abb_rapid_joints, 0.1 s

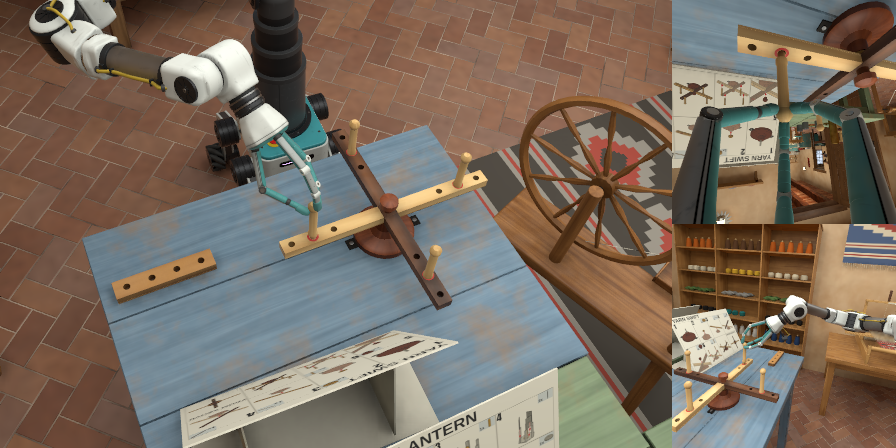R joints 74 57 -60 99 -114 55 141, 725 -189 186, 71 30 -64, 0 91 42, 16, tips 0 -14 198, 13 7 199, -12 8 198. Torso joints 274. Base. Camera 1384 -469 1187, -50 25 -83, 38 92 5
MoveAbsJ [74.0,57.4,-60.0,99.3,-113.6,55.0,141.1], vmax, fine, tool0;
g_MoveTo 15.9;
Set_thumb [0.0,-13.9,197.8];
Set_index [12.7,7.2,198.6];
Set_middle [-12.4,7.5,198.1];
Set_torso [274.1];
Set_base [0.0,0.0,0.0];

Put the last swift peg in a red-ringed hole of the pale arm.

MoveAbsJ [73.2,57.4,-60.2,99.3,-114.2,54.1,141.2], vmax, fine, tool0;
g_MoveTo 1.4;
Set_thumb [0.0,-1.6,193.8];
Set_index [-5.3,-2.9,190.8];
Set_middle [6.3,-1.8,190.3];
Set_base [0.0,0.1,0.0];
